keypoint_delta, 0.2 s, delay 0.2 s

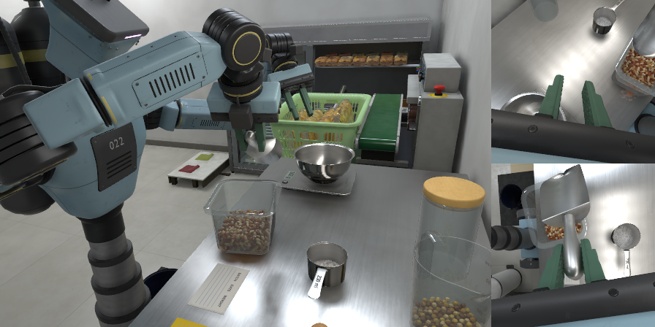R -1 218 616, 9 90 43, 97 2 -24, 22. L 130 242 890, 24 75 -61, -97 17 -18, 26. Camera 498, -3 38 92, 100 7 0

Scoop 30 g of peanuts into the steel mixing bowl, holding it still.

R458488519509522429467520441 L539502537490510514486527531
